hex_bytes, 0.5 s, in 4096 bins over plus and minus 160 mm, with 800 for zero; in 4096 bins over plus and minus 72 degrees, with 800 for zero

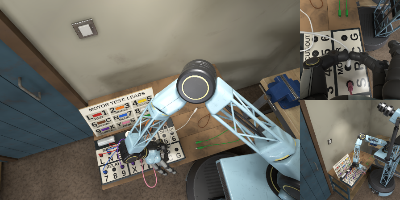R 24 1073 164, 64 77 8, 12 1 -99, 0, tips 0 -14 158, 30 102 173, 0 6 162, -30 103 172. Camera 1172, -6 91 42, 100 6 0

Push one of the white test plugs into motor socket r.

74E7FD745800800800FFF8008008008008008008007F07F38007EE80C
